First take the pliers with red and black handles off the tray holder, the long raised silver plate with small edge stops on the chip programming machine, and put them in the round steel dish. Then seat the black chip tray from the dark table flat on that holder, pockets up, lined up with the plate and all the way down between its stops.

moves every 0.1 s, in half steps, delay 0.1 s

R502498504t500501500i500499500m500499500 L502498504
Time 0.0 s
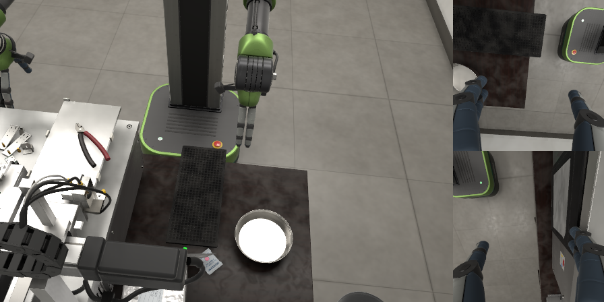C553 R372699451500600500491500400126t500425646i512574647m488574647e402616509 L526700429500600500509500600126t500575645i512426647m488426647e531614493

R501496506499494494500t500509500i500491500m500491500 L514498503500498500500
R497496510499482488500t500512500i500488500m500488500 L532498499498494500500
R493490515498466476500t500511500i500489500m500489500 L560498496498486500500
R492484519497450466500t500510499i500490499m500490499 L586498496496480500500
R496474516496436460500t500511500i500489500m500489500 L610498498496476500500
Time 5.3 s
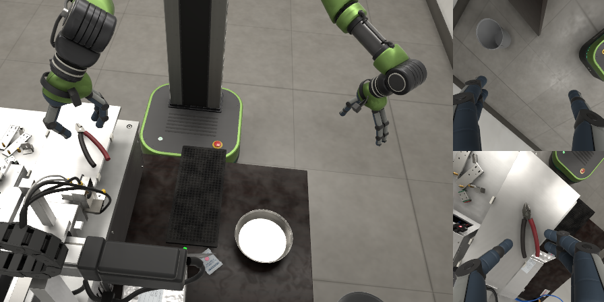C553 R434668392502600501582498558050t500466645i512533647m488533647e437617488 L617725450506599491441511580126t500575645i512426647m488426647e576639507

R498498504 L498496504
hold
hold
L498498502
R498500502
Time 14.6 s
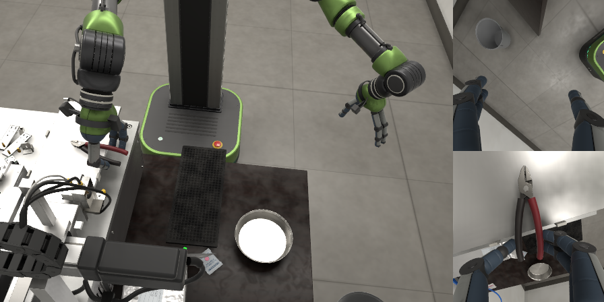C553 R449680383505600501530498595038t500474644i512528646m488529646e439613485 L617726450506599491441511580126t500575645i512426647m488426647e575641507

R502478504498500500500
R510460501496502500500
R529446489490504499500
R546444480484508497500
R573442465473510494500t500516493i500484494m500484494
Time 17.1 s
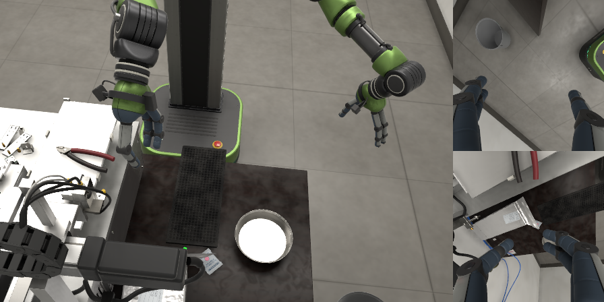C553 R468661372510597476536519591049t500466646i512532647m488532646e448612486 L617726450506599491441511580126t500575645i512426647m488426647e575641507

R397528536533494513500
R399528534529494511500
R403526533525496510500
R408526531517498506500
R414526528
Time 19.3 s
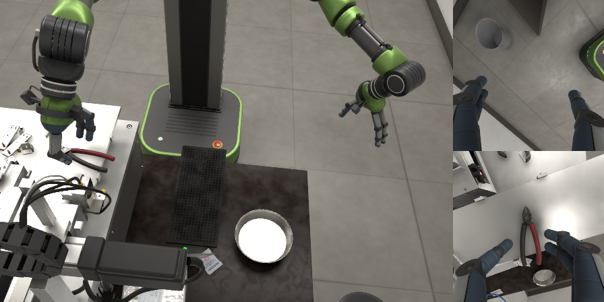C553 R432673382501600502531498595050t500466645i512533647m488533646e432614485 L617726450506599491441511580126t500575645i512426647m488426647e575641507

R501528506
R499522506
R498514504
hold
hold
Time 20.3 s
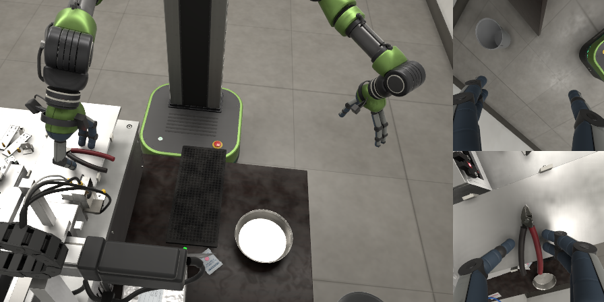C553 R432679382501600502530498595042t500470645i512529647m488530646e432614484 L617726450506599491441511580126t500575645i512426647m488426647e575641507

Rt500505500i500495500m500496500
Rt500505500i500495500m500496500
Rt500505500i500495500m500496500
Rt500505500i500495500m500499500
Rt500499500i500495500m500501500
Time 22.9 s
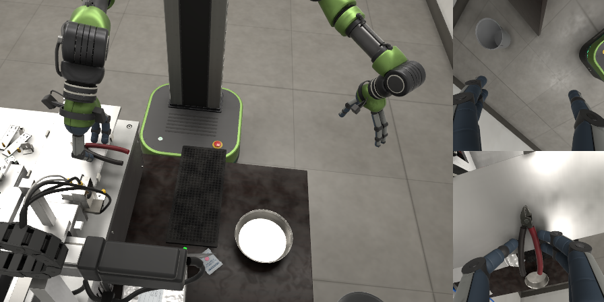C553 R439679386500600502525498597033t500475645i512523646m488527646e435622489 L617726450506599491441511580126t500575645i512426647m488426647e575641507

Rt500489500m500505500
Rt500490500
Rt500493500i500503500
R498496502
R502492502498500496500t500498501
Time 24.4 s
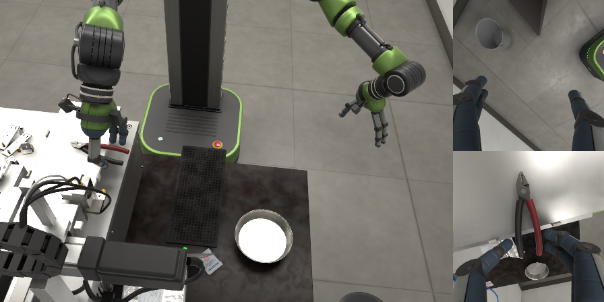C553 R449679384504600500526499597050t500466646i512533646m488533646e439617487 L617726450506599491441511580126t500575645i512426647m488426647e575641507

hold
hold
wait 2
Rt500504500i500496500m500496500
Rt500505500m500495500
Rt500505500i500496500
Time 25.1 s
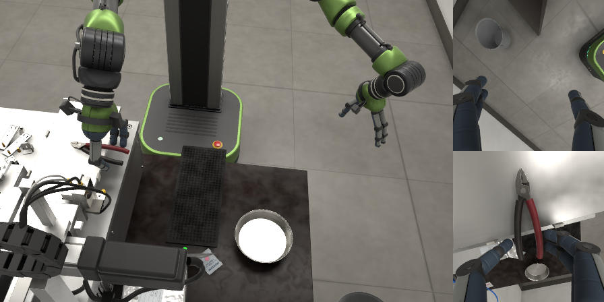C553 R449680384504600500526499597049t500466646i512532646m488533646e439617487 L617726450506599491441511580126t500575645i512426647m488426647e575641507

Rt500505500i500496500m500495500
Rt500500499i500496500m500501500
Rt500501500i500500501m500499500
Rt500508498i500496499m500494499
Rt500515496i500491498m500489498
Rt500519494i500487496m500486496
Rt500517495
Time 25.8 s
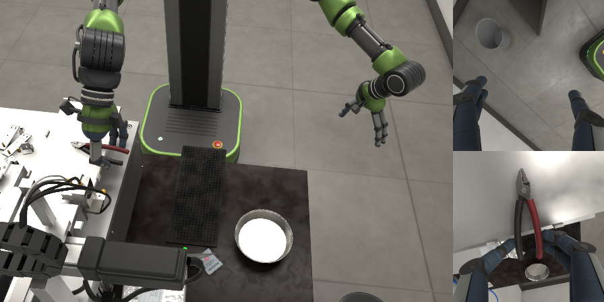C553 R449680384504600500526499597040t500471645i512528647m488529647e439617487 L617726450506599491441511580126t500575645i512426647m488426647e575641507

Rt500517495i500486496m500485496
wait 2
R498490504
R498482504
R500472504
R502468504
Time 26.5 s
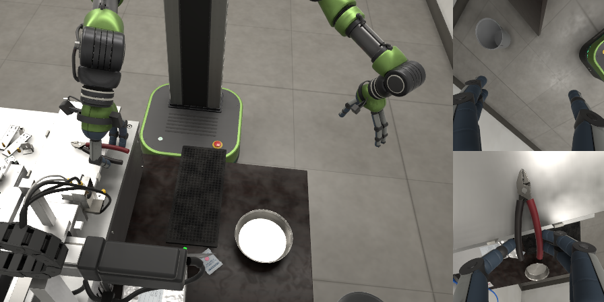C553 R449679384504600500526499597039t500472645i512528646m488529646e439617487 L617726450506599491441511580126t500575645i512426647m488426647e575641507

R502466504
R500470504
hold
R498488504
hold
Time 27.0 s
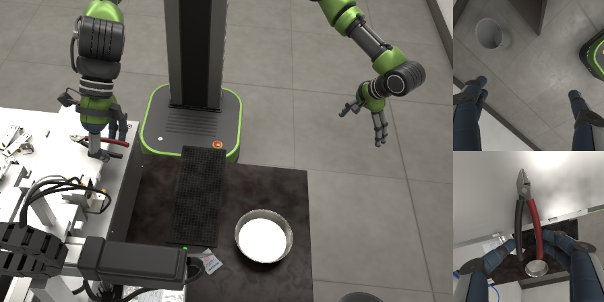C553 R450674384504600500526499597039t500472645i512528646m488529646e439617487 L617726450506599491441511580126t500575645i512426647m488426647e575641507

hold
hold
R515488493494502499500
R534478481486506497500
R565460464475512494500
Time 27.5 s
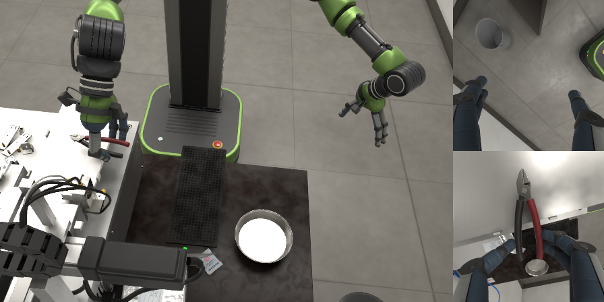C553 R451673383505600499527500596039t500472645i512528646m488529646e439617487 L617726450506599491441511580126t500575645i512426647m488426647e575641507

R586448456467514491500
R604436450461514488500
R614430449459512486500
R618424453458510484500
R623422458460506482500
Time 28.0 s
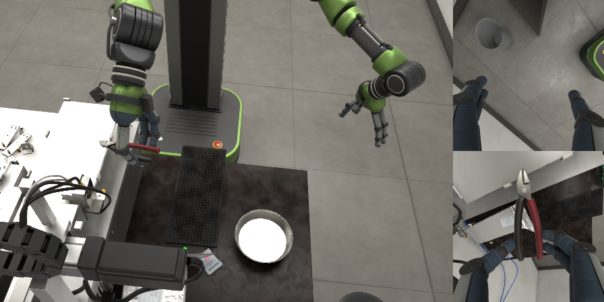C553 R470662372511596474536520591039t500472645i512528646m488529646e447614487 L617726450506599491441511580126t500575645i512426647m488426647e575641507

R624420468462502479500
R624418474464500477500
R625420484466498477500
R625418488466494475500
R628418498468492475500
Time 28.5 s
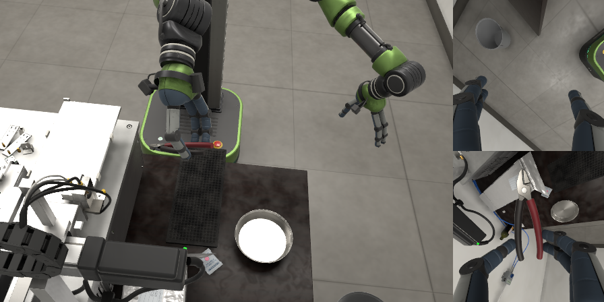C553 R497646365524584451542537583039t500472645i512528646m488529646e458609488 L617726450506599491441511580126t500575645i512426647m488426647e575641507

R627418504470488475500
R626418512474486474500
R624420519474484474500
R621424525477484474500
R613430530480484476500
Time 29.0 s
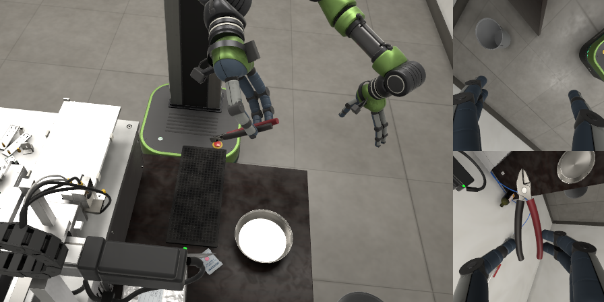C553 R524629365543566438542546578039t500472645i512528646m488529646e467606490 L617726450506599491441511580126t500575645i512426647m488426647e575641507

R595438529484486479500
R575450527489488485500
R542468520493492491500
hold
R501494508
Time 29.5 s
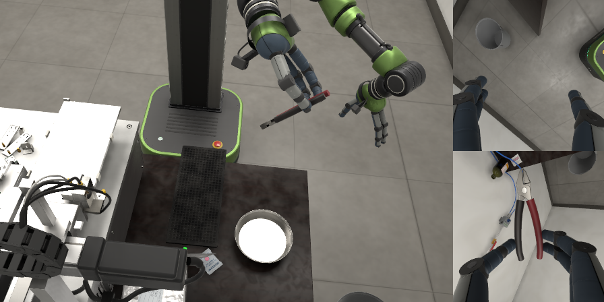C553 R542619369555555437541548577039t500472645i512528646m488529646e473603493 L617726450506599491441511580126t500575645i512426647m488426647e575641507

Rt500516496i500486496
hold
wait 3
R495496507
R493496507
hold
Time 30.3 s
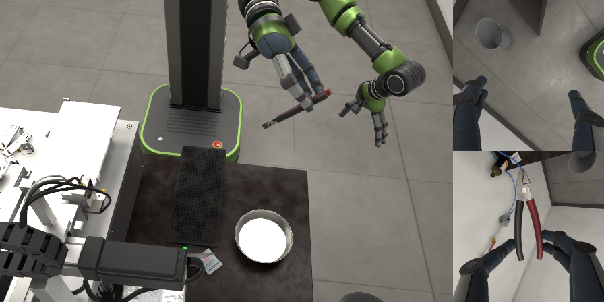C553 R543619369556554437541548577039t500472645i512528646m488529646e473603493 L617726450506599491441511580126t500575645i512426647m488426647e575641507

hold
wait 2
L498498504
R497502506e502500498 L498502504e503500494
R497508506e502508498 L498510502e503506494
R497518506e502516498 L496518502e503516494
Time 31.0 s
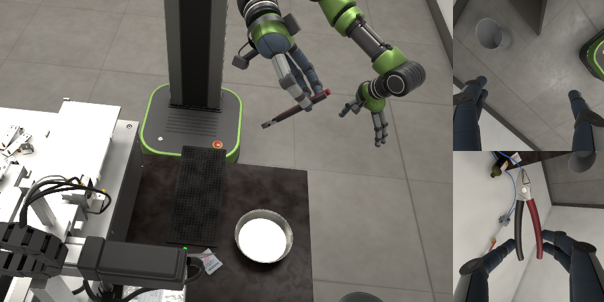C553 R542619369556554437541548577039t500472645i512528646m488529646e473604493 L617726450506599491441511580126t500575645i512426647m488426647e575641507

R497526506e500524498 L496526502e503524494
R497534506e500532498 L496534502e503532494
R495542507e500540498 L498544504e503540494
R494550505e500544498 L498552504e505544493
R494558505e500548498 L498558504e507544491
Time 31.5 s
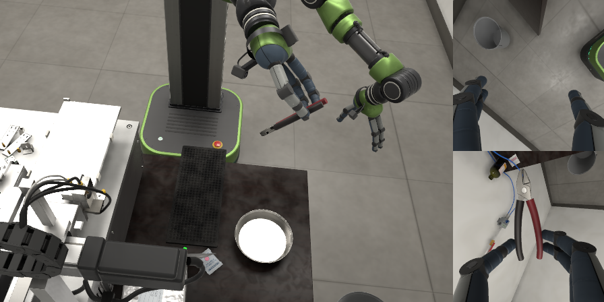C553 R542625370556554437541548577039t500472645i512528646m488529646e473610493 L617732450506599491441511580126t500575645i512426647m488426647e575648507

R496562504e500548498 L498562502e507542489
R496560504e500550498 L498560502e507544489
R497556506e502550498 L498556502e505546491
R497552506e502548498 L496552504e503548494
R497546506e502546498 L496548504e504548496
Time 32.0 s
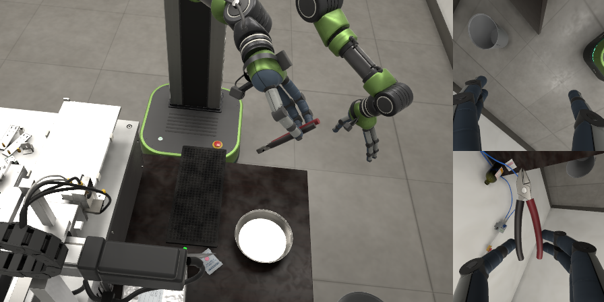C553 R542638369556554437541548577039t500472645i512528646m488529646e473622493 L617745450506599491441511580126t500575645i512426647m488426647e576658507

R497546506e502546498 L496548504e504548496
R496548504e500546498 L498550502e503546494
R494552505e500548498 L498552502e505548493
R494550505e500548498 L498552502e503548494
R494552505e500548498 L498552502e503548494
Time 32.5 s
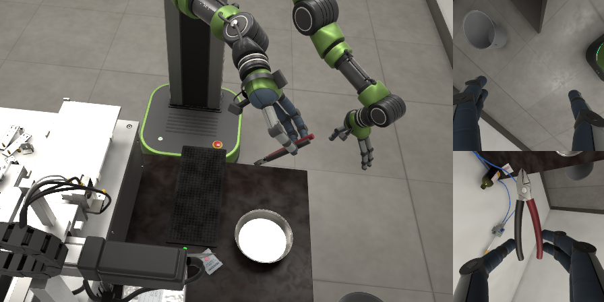C553 R542649370556554437541548577039t500472645i512528646m488529646e473633493 L617756450506599491441511580126t500575645i512426647m488426647e576669507

R497550506e500548498 L498550502e504550496
R497552506e502550498 L498552504e503550494
R497550506e502550498 L498552504e504550496
R496550504e500548498 L498552504e504550496
R496552504e500548498 L498552502e503550494
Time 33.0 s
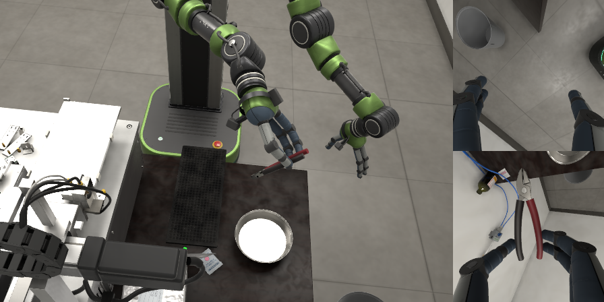C553 R542660370556554437541548577039t500472645i512528646m488529646e473645493 L617767450506599491441511580126t500575645i512426647m488426647e576681507

R496552504e500550498 L496552502e504552496
R496554504e500552498 L496554502e503550494
R496552504e500552498 L496552502e502550496
R497554506e500550498 L498554502e503548494
R497552506e500550498 L498552502e503548494
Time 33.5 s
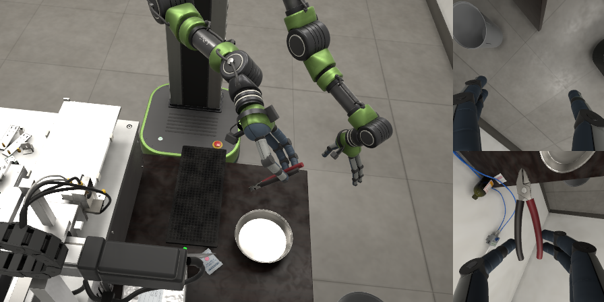C553 R542673369556554437541548577039t500472645i512528646m488529646e473656493 L617780450506599491441510580126t500575645i512426647m488426647e576692507

R497550506e500550498 L498550502e504548496
R496550504e500548498 L498552502e504548496
R496548504e500548498 L498550502e504550496
R496550504e500548498 L498552504e504550496
R496552504e500550498 L498552502e504550496
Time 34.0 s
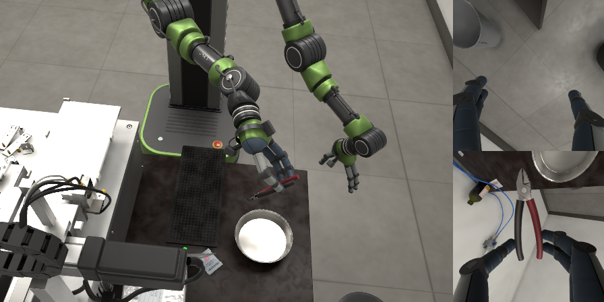C553 R542684370556554437541548577039t500472645i512528646m488529646e473667493 L617791450506599491441511580126t500575645i512426647m488426647e576704506

R496552504e500550498 L498552504e504550496
R496552504e500550498 L498552502e504550496
R496552504e500550498 L498552502e504550496
R496552504t500515496i500485495e500550498 L498552502e504550496
R496552504e500550498 L498552502e502550496
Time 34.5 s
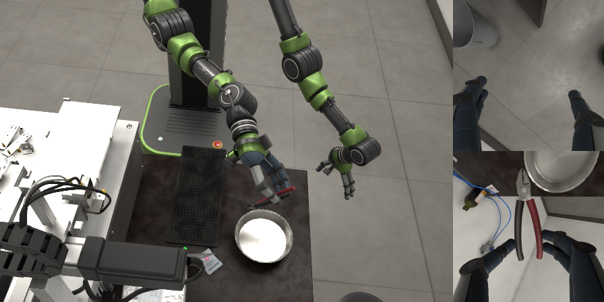C553 R542694370556554437541548577039t500472645i512528646m488529646e473679493 L617801450506599491441511580126t500575645i512426647m488426647e576715506

R496552504e500550498 L498552502e504550496
R496552504e500550498 L498552502e504550496
R496552504e500552498 L498552502e502550496
R496552504e500552498 L498552502e502552496
R496550504e500552498 L498550502e502554498
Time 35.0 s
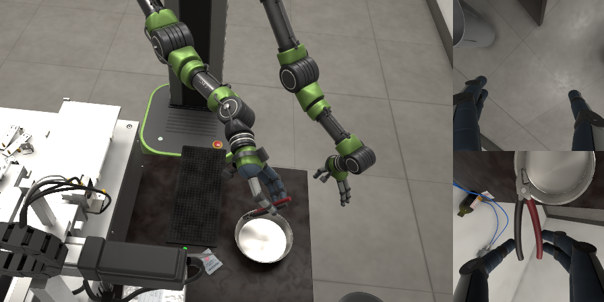C553 R542707370556554437541548577039t500472645i512528646m488529646e473690493 L617814450506599491441511580126t500575645i512426647m488426647e576727506

R496544504e500550498 L498546502e500556500
R496536504e502546498 L498538502e500554500
R496528504e502536498 L498530502e500542500
R496520504e500524498 L498520502e502526498
R496512504e500512498 L498512502e504512496
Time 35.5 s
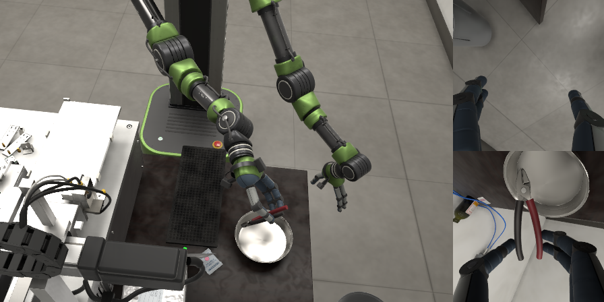C553 R542716370556554437541548577039t500472645i512528646m488529646e473701493 L617824450506599491441511580126t500575645i512426647m488426647e575739507

hold
hold
hold
R498510504
R498522502498500500500
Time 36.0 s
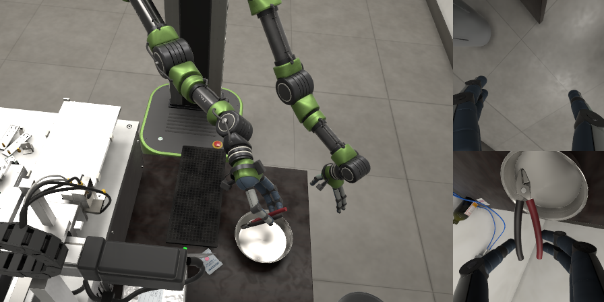C553 R542718370556554437541548577039t500472645i512528646m488529646e473703493 L617825450506599491441511580126t500575645i512426647m488426647e575741507

R500538500498500498500
R500544500
R498544500498500498500
R496538502
R496530504
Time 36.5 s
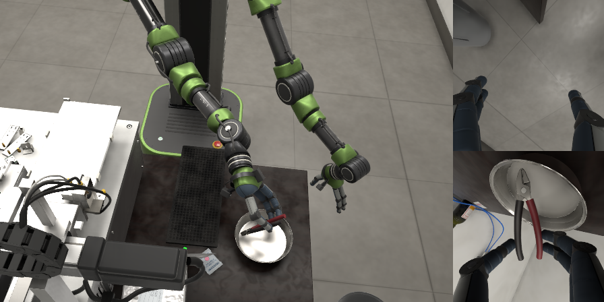C553 R543727369556553436541549577039t500472645i512528646m488529646e474702492 L617825450506599491441511580126t500575645i512426647m488426647e575741507

R497524506t500512497i500489497m500489497
R497518506t500504499i500497499m500496499
Rt500499500i500501500m500501500
Rt500498500i500503501m500502500
Rt500497500i500504501m500503500
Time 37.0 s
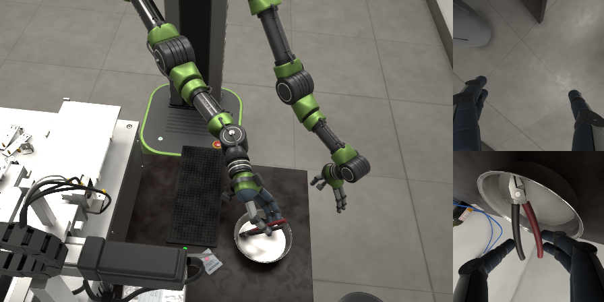C553 R543731369556553436541549577042t500470645i512528646m488530646e474700492 L617826450506599491441511580126t500575645i512426647m488426647e575741507

Ri500504500
Rt500497500i500503500
Ri500502500
hold
hold
R487474511t500499500i500501500
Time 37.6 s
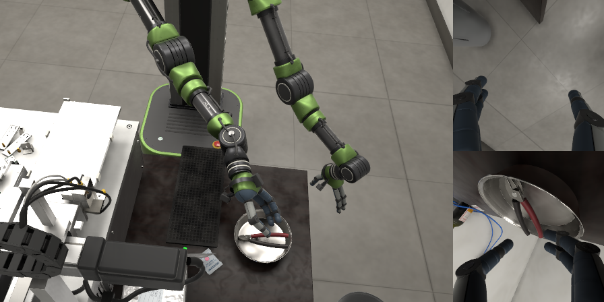C553 R543731369556553436541549577049t500466645i512532646m488533646e474700492 L617826450506599491441511580126t500575645i512426647m488426647e575741507

R480450520
R475430530500502498500
R476422540502502496500
R491428555508504479500
R509438572517510462500t500495500i500505500m500505500
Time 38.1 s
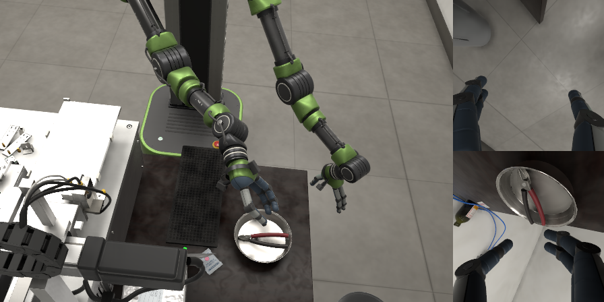C553 R539721373556552436543548576050t500466645i512533646m488533646e471712495 L617825450506599491441511580126t500575645i512426647m488426647e575741507

R527450594526516439500t500488500i500512500m500512500
R535458613531522425500
R532470630534528416500
R525484638536532414500i500503500
R513504643536534414500
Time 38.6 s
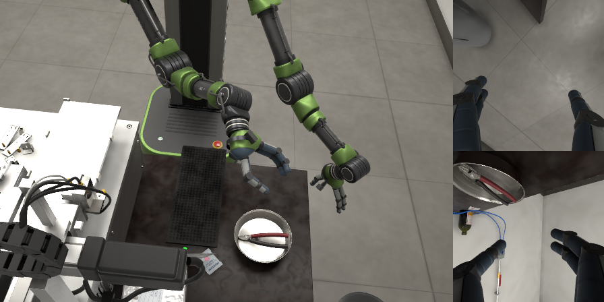C553 R545711394568536436566507574072t500454645i512544646m488544646e472726505 L617826450506599491441511580126t500575645i512426647m488426647e575741507

R502522648536538414500
R488542648536540414500
R475556647536544416500
R461570640535548418500
R448580633535552420500
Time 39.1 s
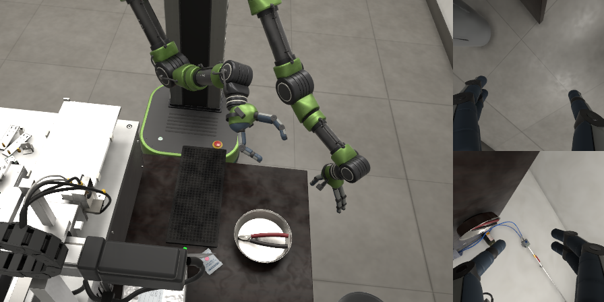C553 R544716421565515425571453552073t500454645i512544646m488544646e469744525 L617825450506599491441511580126t500575645i512426647m488426647e575741507

R431588621535556422500
R418594610535558426500
R404596595536562428500
R393594582534566433500
R380590567534570437500
